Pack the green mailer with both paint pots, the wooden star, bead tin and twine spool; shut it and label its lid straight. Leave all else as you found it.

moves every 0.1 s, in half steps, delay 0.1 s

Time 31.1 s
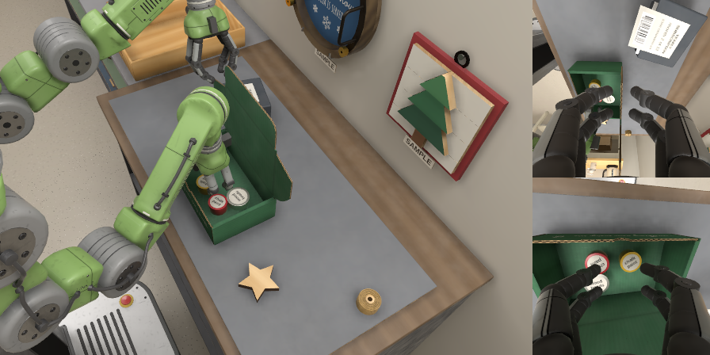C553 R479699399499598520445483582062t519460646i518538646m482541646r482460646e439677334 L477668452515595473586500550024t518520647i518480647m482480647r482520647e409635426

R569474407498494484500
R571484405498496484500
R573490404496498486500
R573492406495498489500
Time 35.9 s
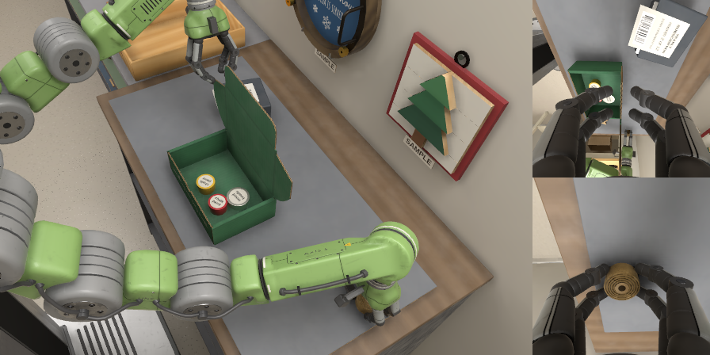C553 R561720337509599506450500586034t519476646i518525646m482525647r482476647e479668322 L478668452515595473586500550024t518520647i518480647m482480647r482520647e409635426

R447436531502498496500i500495500
R423438546503496494500t500503500i500497499m500495499r500505499
R406444552505494489500t500508498i500490496m500488496r500513496
R398450553506490487500t500513496i500483493m500481493r500520493
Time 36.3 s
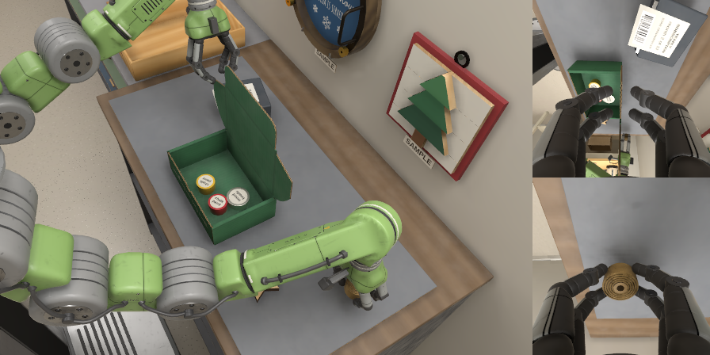C553 R549708345513599507448500585032t519475646i518523647m482523647r482475647e467672324 L478668451515595473586500550024t518520647i518480647m482480647r482520647e409635426

R396456553506486483500t500514495i500481493m500480493r500521493
R396458553506482479500m500482494r500520493
R396462553506480479500t499512496m500482494
R396466557506482479500
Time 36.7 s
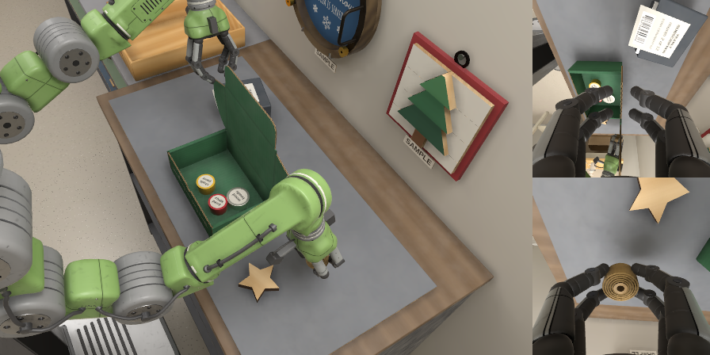C553 R528699356526595514440505580029t519477646i518521646m482522646r482477646e447679324 L478668452515595473586500550024t518520647i518480647m482480647r482520647e409635426

R399470563504484481500
R404474570502484484500
R411478581501486492500
R418484589500492498500
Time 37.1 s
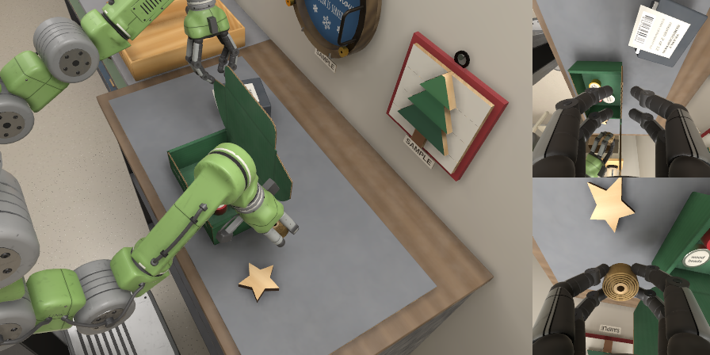C553 R508693370537591519432513572029t519477646i518521646m482522646r482477646e434682322 L477667452515595473586500550024t518520647i518480647m482480647r482520647e409635426

R429492595499496506500
R438500602497498512500
R444506606498502518500
R451516607499506522500
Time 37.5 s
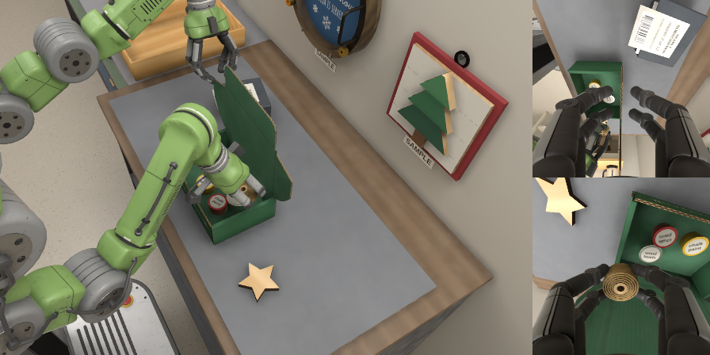C553 R493692391532593518430511570029t519477646i518521646m482522646r482477646e435678332 L478668452515595473586500550024t518520647i518480647m482480647r482520647e409635426

R458532604497508523500
R464548599497508525500
R470568584497506523500
R478582565498506518500
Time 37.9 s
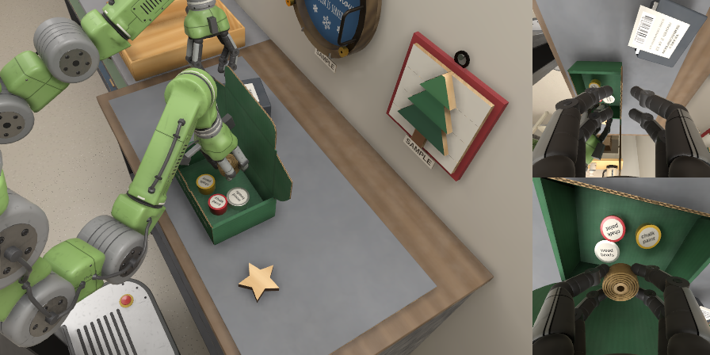C553 R484700412517598513433502574029t519477646i518521646m482522646r482477646e440676346 L477668452515595473586500550024t518520647i518480647m482480647r482520647e409635426

R487580542499504512500
R494568521501502506500
R497552506
R498538500502500502500
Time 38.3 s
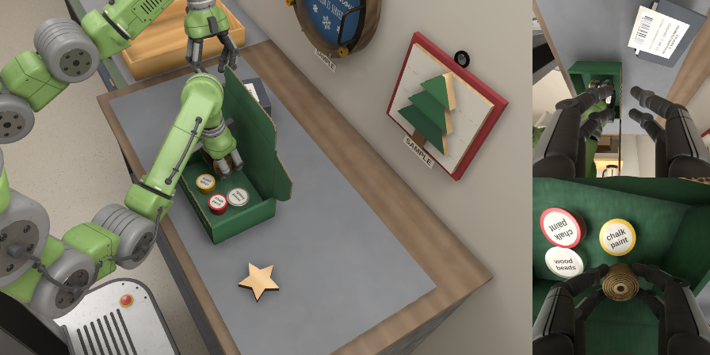C553 R481716420510599510435499576029t519477646i518521646m482522646r482477646e441680349 L477668452515595473586500550024t518520647i518480647m482480647r482520647e409635426

R500520498t500510497i500485495m500485495r500516495
Rt500508498i500488497m500488497r500513496
R500500498502500500500t500509497i500487496m500487496r500514495
Rt499508497i500488496r500513496
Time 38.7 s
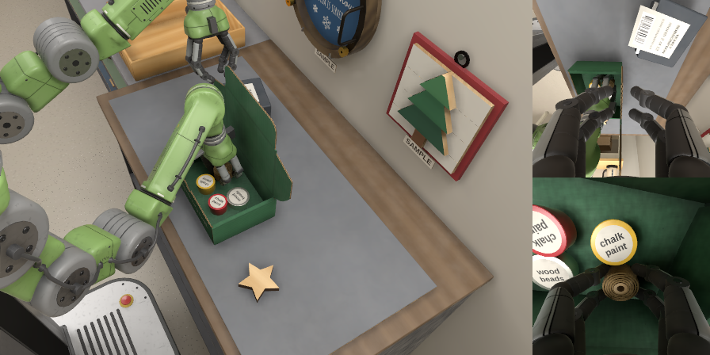C553 R481720421509599511435498576029t519477646i518522646m482522646r482477646e441681349 L477668452515595473586500550024t518520647i518480647m482480647r482520647e409635426

Rt499509498i500487496m500486496r500514496
Rt500507498i500489497m500489497r500512497
Rt500502499i500496499m500496499r500504499
R500498498t500499500i500501500m500501500r500499500
Rt500499500i500501500m500501500r500499500
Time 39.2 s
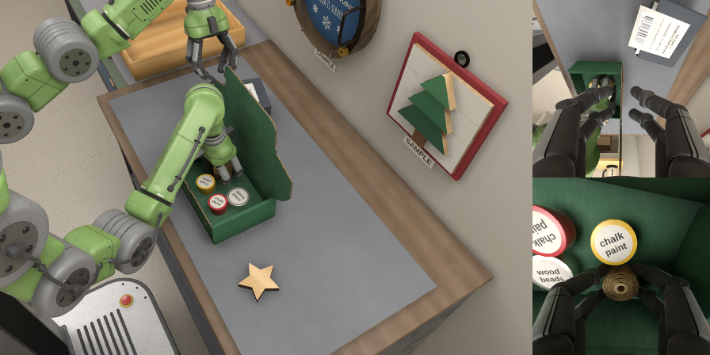C553 R481720421509599511435498576030t519476646i518522646m482523646r482477646e441681348 L477668452515595473586500550024t518520647i518480647m482480647r482520647e409635426

R500492496t500498500i500502500m500502500r500498500
R499472490t500498500i500502500m500502500r500498500
R498450480502502498500t500494500i500507500m500507500r500494500
R495436456501504494500t500489501i500512500m500512500r500489500
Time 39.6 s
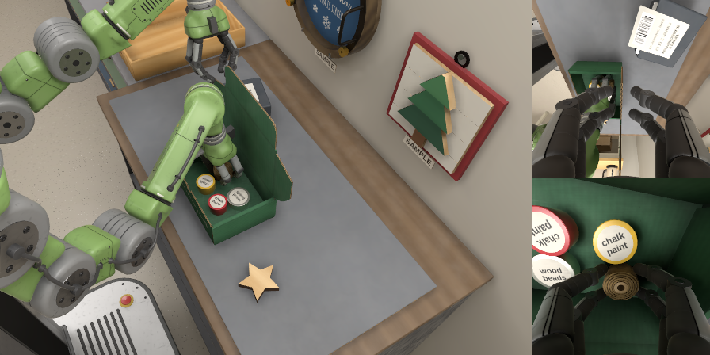C553 R481716420510599512435497576036t519474646i518525646m482526646r482474646e441681348 L478668452515595473586500550024t518520647i518480647m482480647r482520647e409635426

R494428430501506492500t500484501i500517500m500516500r500484500
R497432412499508490500t500482500i500518500m500518500r500482500
R502444401497510488500i500514500r500486500
R511458394494510487500m500508500r500492500
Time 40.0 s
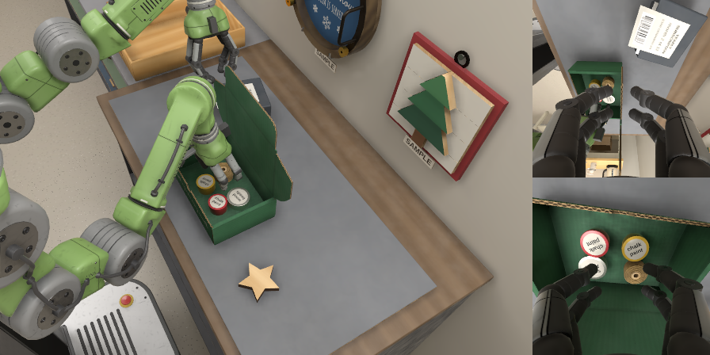C553 R481702405517598512439501579073t519455647i518544647m482544647r482456647e436679337 L477668452515595473586500550024t518520647i518480647m482480647r482520647e409635426

R521468393492510487500
R531478393490510487500
R540488394489510489500
R548496395489510493500
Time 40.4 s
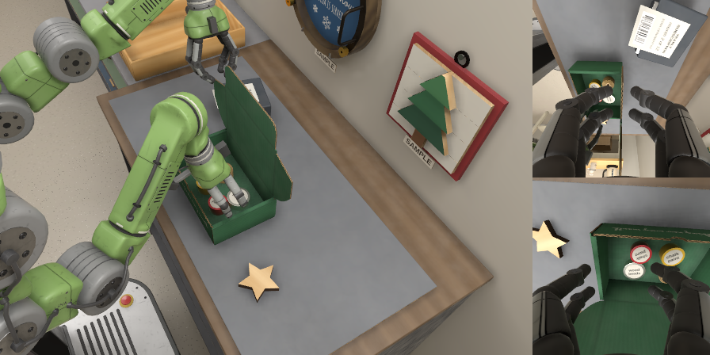C553 R486696382527596506445510583082t519451646i518549646m482549647r482451647e431677325 L477668452515595473586500550024t518520647i518480647m482480647r482520647e409635426

R554502397490508499500
R556510398495506509500
R556516400500504516500
R551532407505502522500
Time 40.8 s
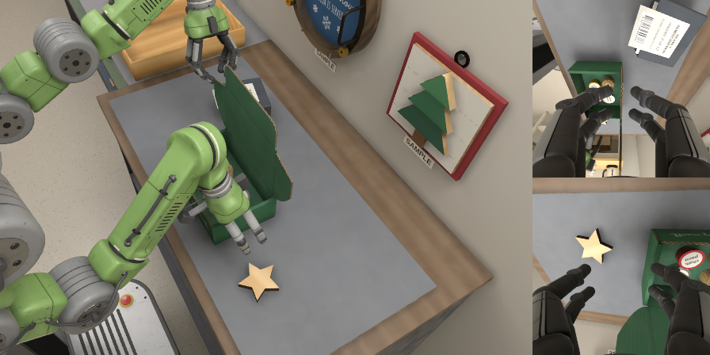C553 R498697361524597501449511585082t519451646i518549646m482549647r482451647e431676320 L477668452515595473586500550024t518520647i518480647m482480647r482520647e409635426

R543544422507500523500
R528550450504500518500
R511546474501500508500
R501528492
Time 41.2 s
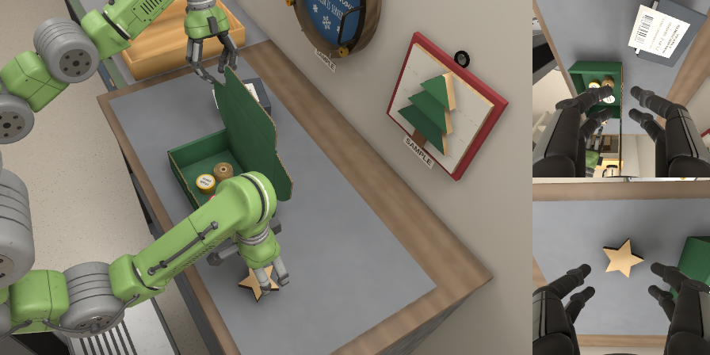C553 R506706348509599505448500586082t519451646i518549646m482549647r482451647e435678319 L478668452515595473586500550024t518520647i518480647m482480647r482520647e409635426

R498508498
hold
R498500498500500500500
R498502498t499504500i500497500m500497500r500503500
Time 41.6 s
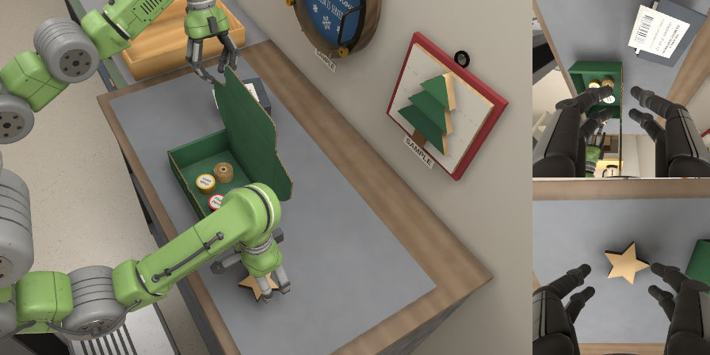C553 R506709347509599505448501586082t519451646i518549646m482549647r482451647e435679318 L477668452515595473586500550024t518520647i518480647m482480647r482520647e409635426

R498516498t499507500i500495500m500495500r500505500
R496532500i500495500e492512497
R496540500i500495500m500495500r500505500
R496540498t500504500i500495500m500495500r500505500
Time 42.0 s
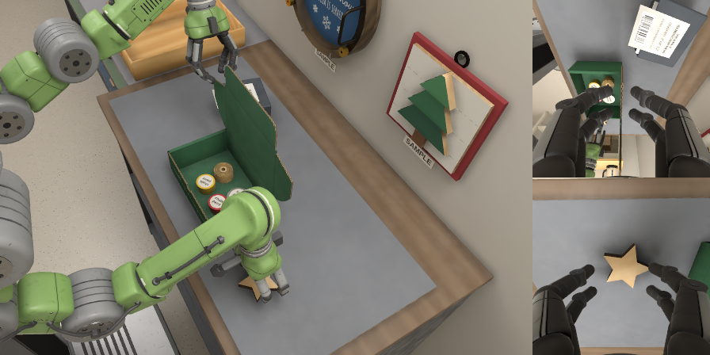C553 R506714347509599505448500586071t518457646i518544646m482544647r482456647e433682318 L478668452515595473586500550024t518520647i518480647m482480647r482520647e409635426

R496534498t500505500i500495500m500495500r500505500
R498526498i500495500m500495500r500505500
R498516500t500505500i500495500m500495500r500505500
R498510498t500505500i500495500m500495500r500505500
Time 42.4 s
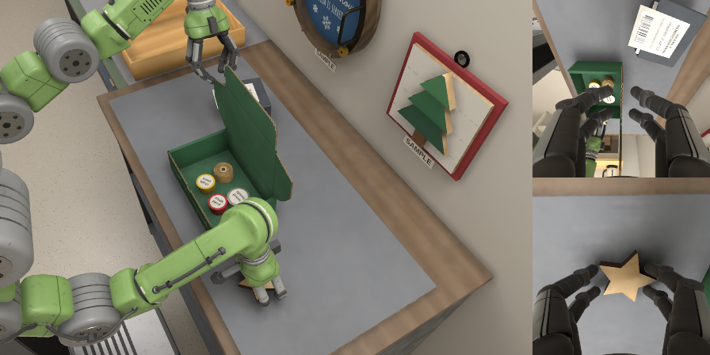C553 R505721347509599505448500586059t518463646i518538646m482538647r482462647e432684317 L478668452515595473586500550024t518520647i518480647m482480647r482520647e409635426

R498504498i500495500m500495500r500505500
Rt500504501m500495500r500505500
Rt500504501m500495500r500505500
Rt500505500i500495500m500495500r500505500
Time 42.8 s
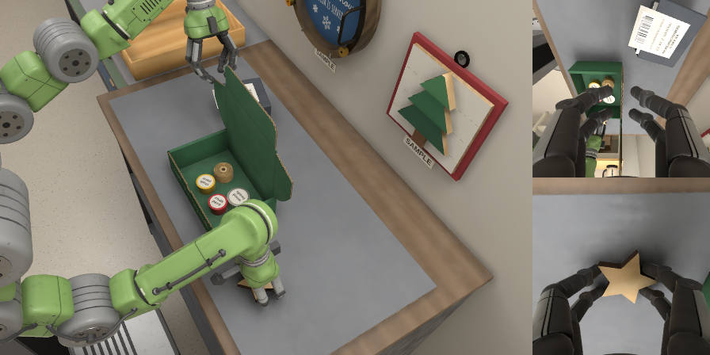C553 R505721347509599505448500586054t518467647i518537646m482533647r482467647e432685317 L477668452515595473586500550024t518520647i518480647m482480647r482520647e409635426

Rt500506500m500499500r500501500
Rt500501500
R498500500t500502499i500498500m500497499r500503499
R497474504502502500500t500507498i500492499m500488498r500511498
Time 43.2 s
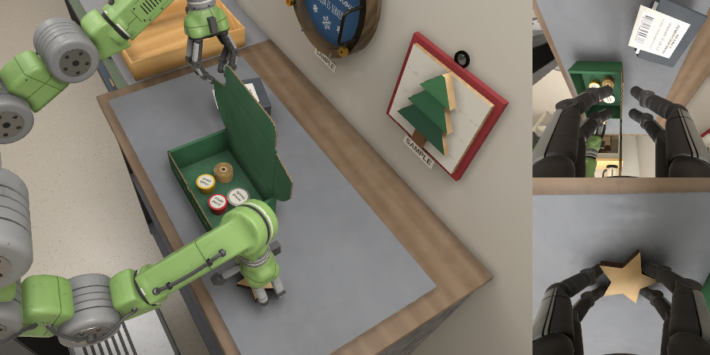C553 R505721347509599505448500586051t518469647i518536646m482534647r482468647e432684317 L477668452515595473586500550024t518520647i518480647m482480647r482520647e409635426

R494444513504502498500t500513496i500485497m500481495r500518495
R486418536507504495500t500514496i500480496m500476494r500522494
R477412559511508493500
R469418580513510490500i500482496
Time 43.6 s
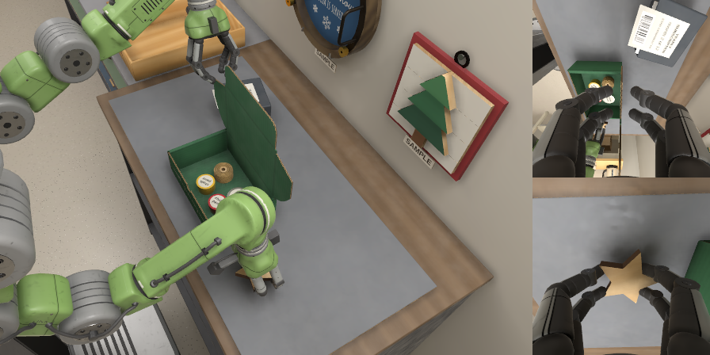C553 R504708353512599509451498587046t518471646i518533646m482532647r482470646e433680319 L478668452515595473586500550024t518520647i518480647m482480647r482520647e409635426

R465432595511510491500
R460448606507510489500
R457464610501510490500
R453480612495508493500
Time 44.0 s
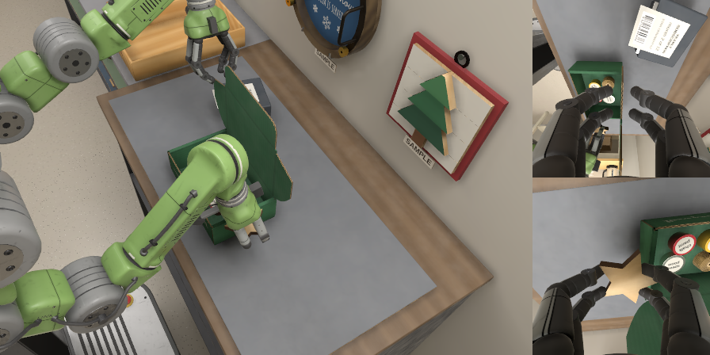C553 R496695373520597513457497590045t518471646i518533646m482532647r482470646e435677325 L477668452515595473586500550024t518520647i518480647m482480647r482520647e409635426

R451494613492506497500
R447508611490504503500
R447522607493502509500
R448540599496500515500
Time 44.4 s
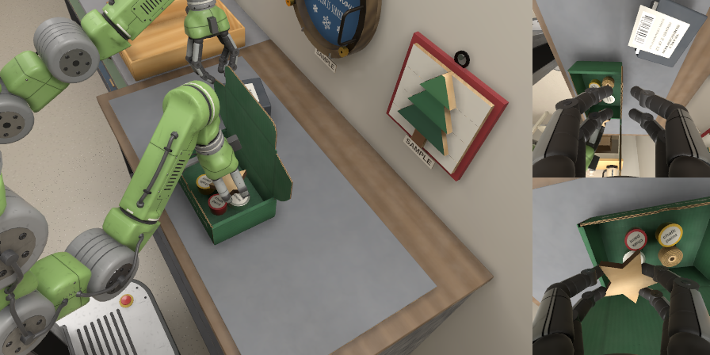C553 R485695397522597505461504592045t518471646i518533646m482532647r482470646e437673339 L477668452515595473586500550024t518520647i518480647m482480647r482520647e409635426

R452552586498500516500
R465556561500500514500
R478556537501498510500
R488550518501498506500
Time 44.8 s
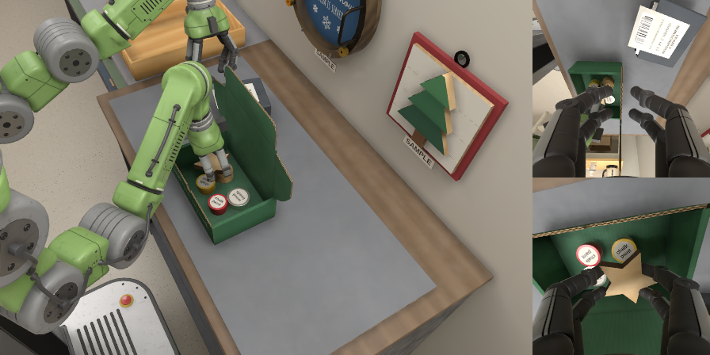C553 R476706414512599502462503592045t518471646i518533646m482532647r482470646e439677349 L477668452515595473586500550024t518520647i518480647m482480647r482520647e409635426

R495538505502500504500
R498522498
hold
hold
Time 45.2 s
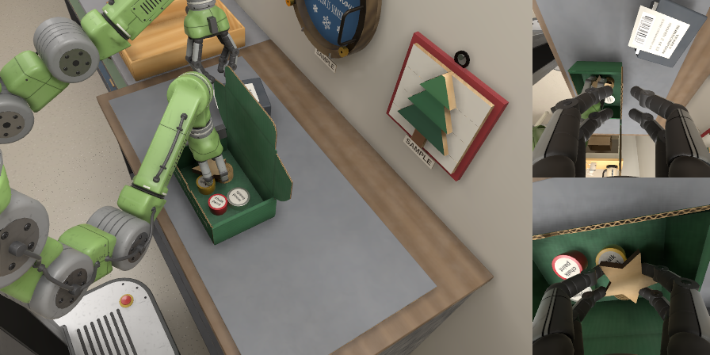C553 R475713416510599503461501592045t518471646i518533646m482532647r482470646e439680349 L477668452515595473586500550024t518520647i518480647m482480647r482520647e409635426

Rt501510498i500487498m500483496r500515497
R500498498t500503499i500495499m500494499r500505499
R500496498t500499500i500501500m500501500r500499500
R501492494500498500500t500499500i500501500m500501500r500499500
R506472483500494500500t500499500i500502500m500502500r500499500
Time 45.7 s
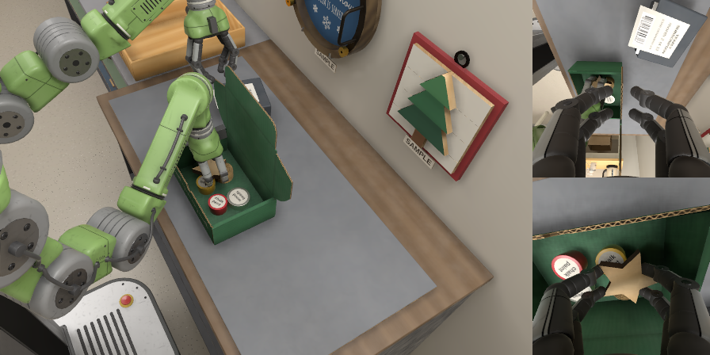C553 R475713416510599503461501592049t518470646i518534646m482534647r482468646e439680349 L477668452515595473586500550024t518520647i518480647m482480647r482520647e409635426

R512454468502488500500t500498500i500502500m500502500r500498500
R525444441504476498500t500494500i500505500m500505500r500494500
R540446413506464497500t500494500i500506500m500505500
R550454395506456497500i500503500m500502500
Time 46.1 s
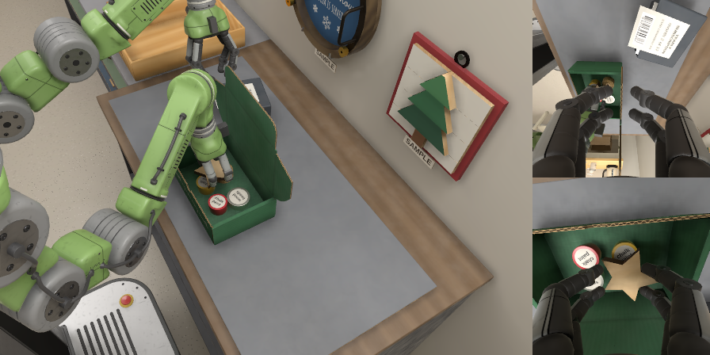C553 R479703407510599506449500586056t518466646i518538646m482537647r482465646e439676341 L477668452515595473586500550024t518520647i518480647m482480647r482520647e409635426

R555464393506452497500t501498500i500499500
R562474394506450497500
R570478397506448497500
R579480406506448497500
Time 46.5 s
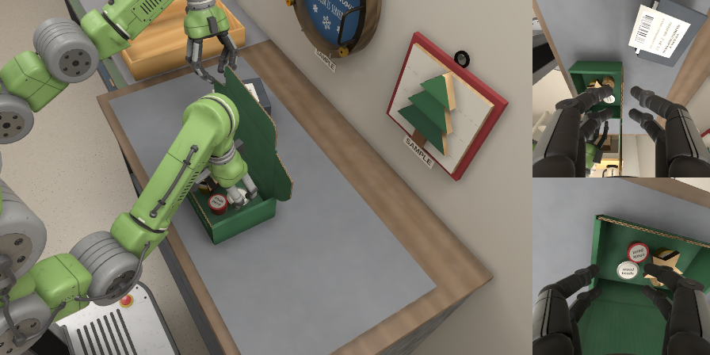C553 R492696385508598515422496563060t519463646i518538646m482538647r482462646e439673328 L477668452515595473586500550024t518520647i518480647m482480647r482520647e409635426

R587480419506446499500
R589478441506444501500
R588472463506444503500
R575460489506444503500
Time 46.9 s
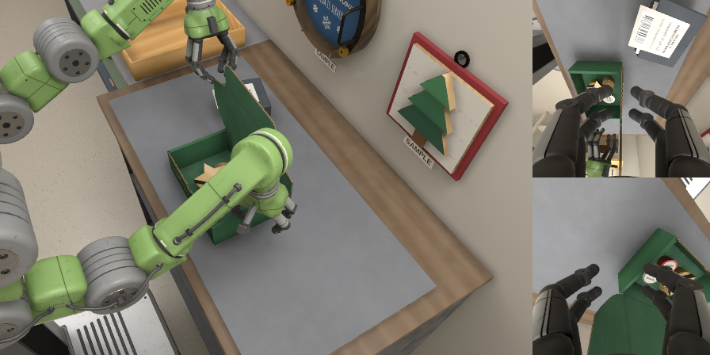C553 R510692370499597523404493527059t519463646i518538646m482538647r482462646e450663326 L477668452515595473586500550024t518520647i518480647m482480647r482520647e409635426

R558446509506444501500
R533434526508444497500
R514426535509444493500
R497424539511446491500
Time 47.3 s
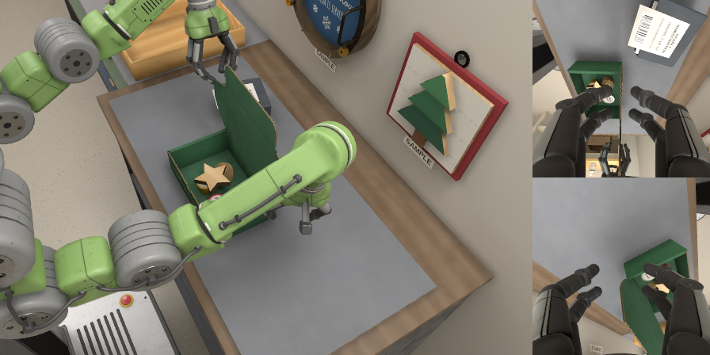C553 R521680373488596525401491486059t519463646i518538646m482538647r482462646e462646330 L478668452515595473586500550024t518520647i518480647m482480647r482520647e409635426

R487428540511450491500
R485452538507458493500
R486476530505470493500
R490492517503486496500
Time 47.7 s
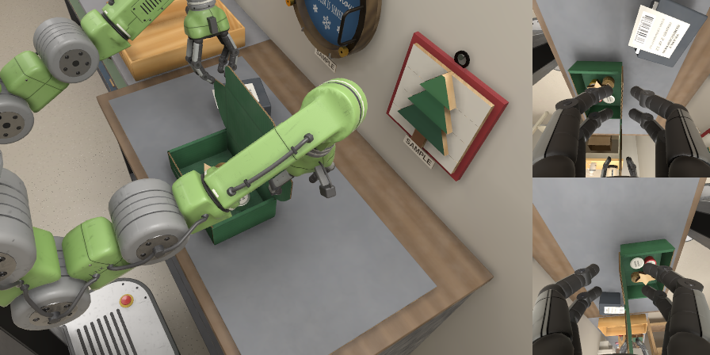C553 R519668381484595526412498453059t519463646i518538646m482538647r482462646e463636334 L477668452515595473586500550024t518520647i518480647m482480647r482520647e409635426

hold
hold
hold
hold
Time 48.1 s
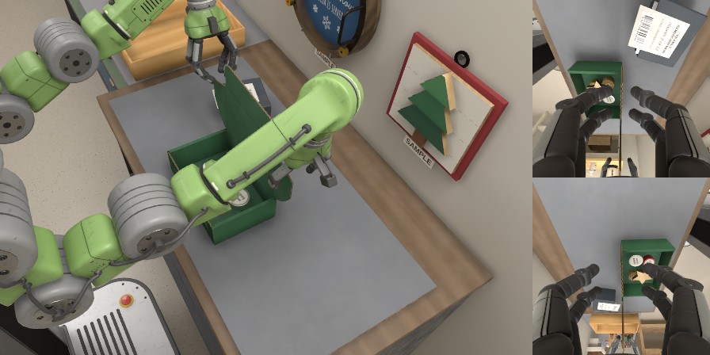C553 R518668383485595527413500450059t519463646i518538646m482538647r482462646e463636334 L478668452515595473586500550024t518520647i518480647m482480647r482520647e409635426

hold
R498498498
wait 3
R494512501t500505500i500495500m500495500r500505500 L499512494t500495500i500505500m500505500r500495500
R493526505500498500500 L503526492
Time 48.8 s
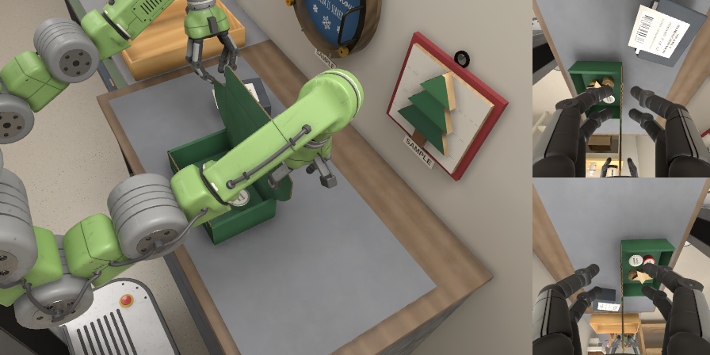C553 R518668383485595527413500450058t519464646i518537646m482537647r482463646e463637334 L478668451515595473586500550022t518519647i518481647m482481647r482519647e409636426

R493532507t500505500m500495500r500505500 L503532490t500495500i500505500m500505500r500495500
R493532509t500505500i500496500m500495500r500505500 L503532490t500495500i500505500m500505500r500495500
R493526507i500495500m500495500r500505500 L503528490t500495500i500505500m500505500r500495500
R495520505t500504500m500495500r500505500 L501520492t500495500i500505500m500505500r500495500
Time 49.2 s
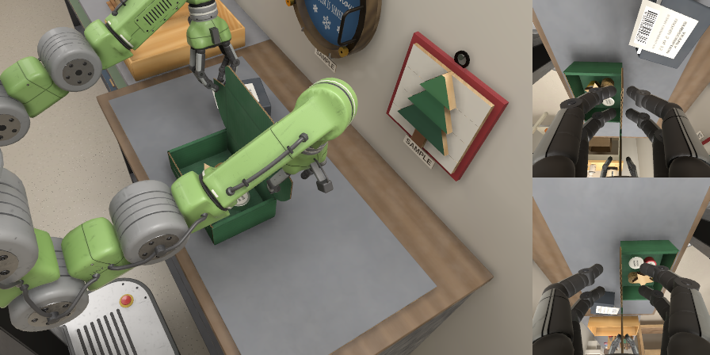C553 R517675385484595526414500449047t519470646i518532646m482532647r482468647e462643334 L479675450515595473586500550010t518513647i518487647m482487647r482513647e409642425

R496510502t500504500i500496500m500494500r500505500 L500510496t500495500i500505500m500505500r500495500
R496506500t500504500i500496500m500494500r500505500 L500506496t500495500i500505500m500505500r500495500
Rt500504500i500496500m500494500r500505500 Lt500495500i500505500m500505500r500495500
Rt500504500i500496500m500494500r500505500 Lt500497498i500504498m500504498r500496498
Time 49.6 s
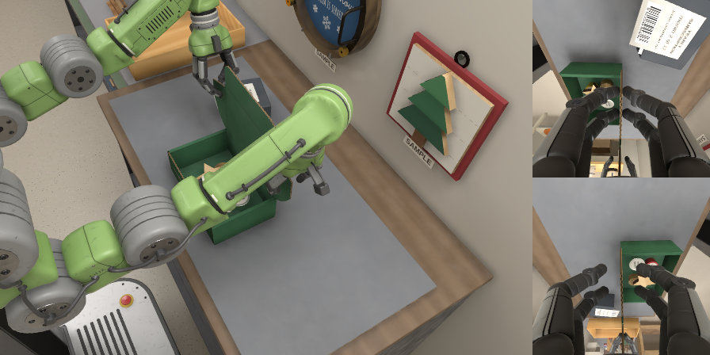C553 R516677385484595526414500449037t519474646i518527646m482525647r482474647e462644335 L479677449515595474586500550000t518507647i518491647m482491647r482508647e410644424

Rt500504500i500496500m500494500r500505500 L498500498t500493496i500511495m500510495r500490495
Rt500504500i500496500m500494499r500505500 Lt500489494i500517491m500516491r500485491
Rt500504500i500496500m500494499r500505500 Lr500484492
Rt500504500i500496500m500495500r500505500
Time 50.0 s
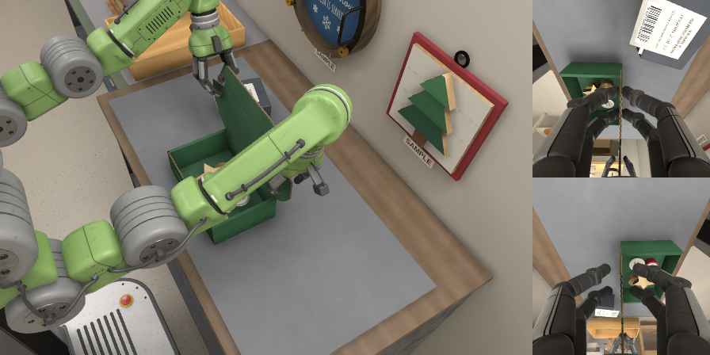C553 R516677385484595526414500449027t519480646i518523646m482518646r482480647e462644335 L479677449515595473586500550000t518507646i518493646m482493646r482507646e409644424

Rt500504500i500496500m500496500r500505500 Lr500485493
Rt500504500i500496500m500496500r500505500
Rt500504500i500496500m500495500r500505500
Rt500504500i500496500r500505500
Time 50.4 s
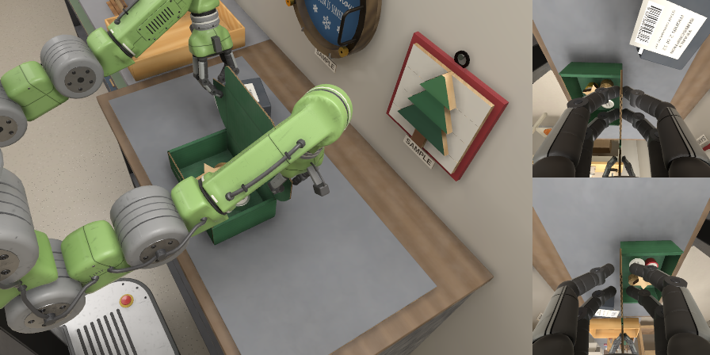C553 R516677385484595526414500449018t519485646i518518646m482513646r482486647e462644335 L479677449515595473586500550000t518507646i518493646m482493646r482507646e409644424

Rt500504500i500496500m500496500r500505500
Rt500504500i500496500m500495500r500505500
Rt500504500i500496500m500495500r500505500
R498498498500502500500t500504500i500496500m500495500r500505500 L498498498500498500500
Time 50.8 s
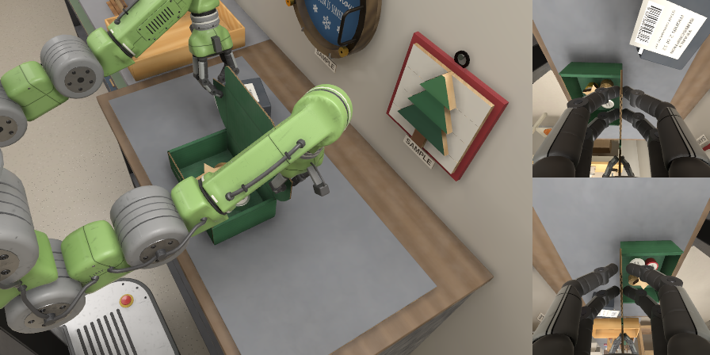C553 R516677385484595526414500449008t519490646i518514646m482509647r482491647e462644335 L479677449515595473586500550000t518507646i518493646m482493646r482507646e409644424

R494498497500514500500t500504500i500496500m500500499r500500499e489504495 L494498497500486500500
R489498495500528500500t499500500i500496500m500500499r500500499 L491498493500474500500
R483498494500538500500t500499500i500496500 L487498490500462498500
R481498494500546500500i500496501 L484498488500454498500
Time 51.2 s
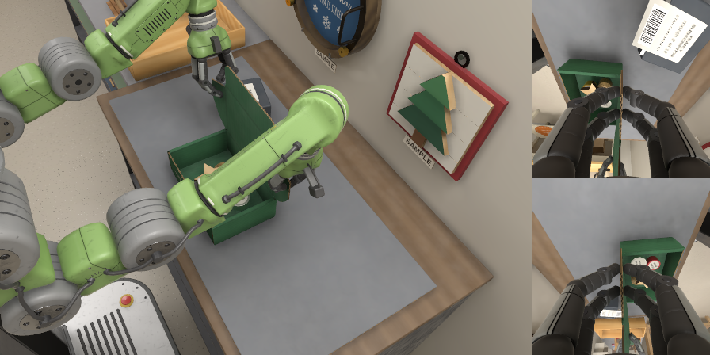C553 R515677385488595528408500462002t518491647i518509646m482509647r482492647e459647333 L478677448519595476579500561000t518507646i518493646m482493646r482507646e406646422

R481500494502550500500i500496500 L486498486500450500500
R481500496502550500500t500506498i500496498m500494498r500506498 L488498485500450500500
R480500498500550502500t500511496i500491495m500487495r500512495 L490498485498450500500r500487494
R480500500500550502500t500515493i500487492m500482491r500516492 L492498483498450500500
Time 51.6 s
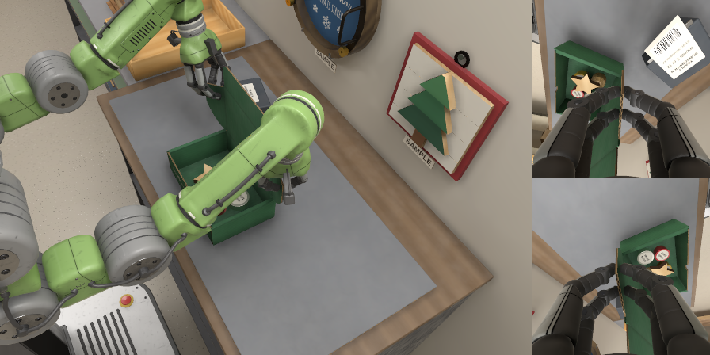C553 R512677384501595531400501501000t519490647i518505646m482509647r482494646e453656331 L476677446527595485548500588000t518507646i518493646m482492646r482506646e400650417

R480498502500550500500r500514493 L494498483500450500500
R480498504500550500500m500483492e476516501 L494498481500450500500
R481498506500550502500t500512494 L494498481500450500500
R483500508500550502500 L496500480500450500500
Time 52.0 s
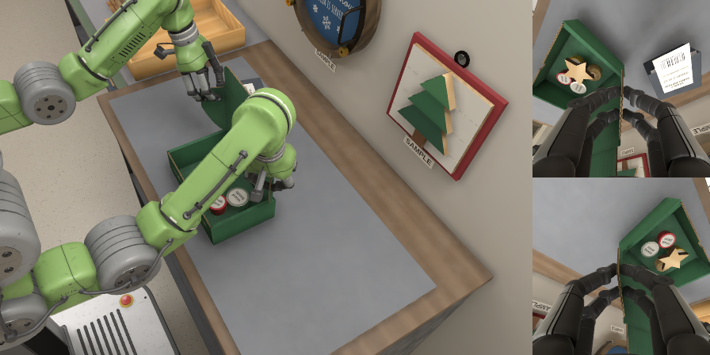C553 R509677384511595529406501533000t519491646i518505645m482508646r482494646e447660331 L475677443530595495518500598000t518507646i518493646m482493646r482506646e395653412

R483502508500548500500e478510503 L498502480500450498500
R481502508502548498500 L499504478500450496500
R479504507505550495500 L495504476501452494500
R475508507507548491500 L493508475503452490500
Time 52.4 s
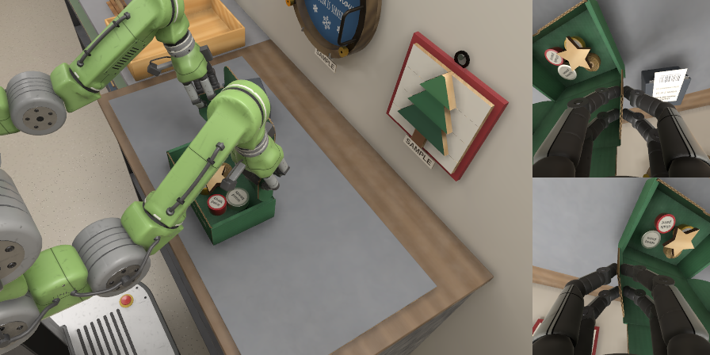C553 R505678386523594524427501568000t519491646i518505645m482508646r482494646e443664331 L474677439532594509477499597000t518507646i518493646m482493646r482507646e392655407

R472512503510544487500 L488512471506456483500
R468516500516540482500 L482516470507460477500
R463522492521532475500 L476522471511470471500
R462528486522522469500 L470530469516478464500
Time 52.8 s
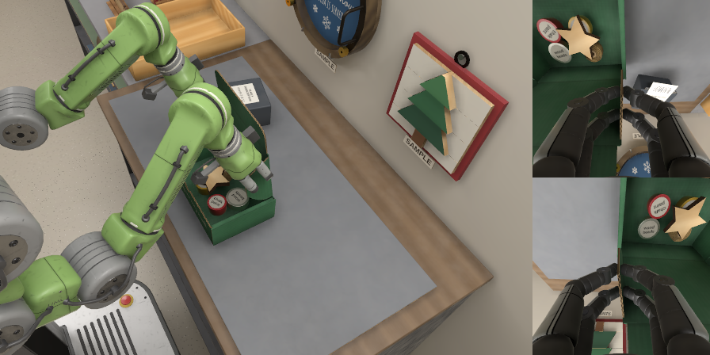C553 R500679386540588524448500585000t519491646i518505645m482508646r482494646e433675326 L472679435540589523451500587000t518507646i518493646m482493646r482507646e380663401

R462536483524512463500 L464536472519490459500
R463540480525504459500 L463542474523498459500i500515493m500514494r500485493
R467546480525500457500 L465548478525500459500
R472548481525500457500 L469550480527500456500
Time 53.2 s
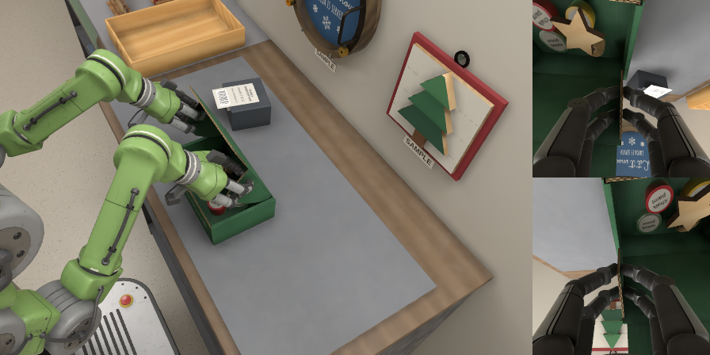C553 R492685382564568535454498589000t519491646i518505645m482508646r482494646e416687304 L465685430562569538445503583000t518507646i518493646m482493646r482507646e353673396

R474550485525500459500 L472552483527500458500
R478550489523498459500 L476552487525502461500
R483542492518498466500 L485546490520502467500
R487532495513498476500e502490464 L491536491513502476500e466548520
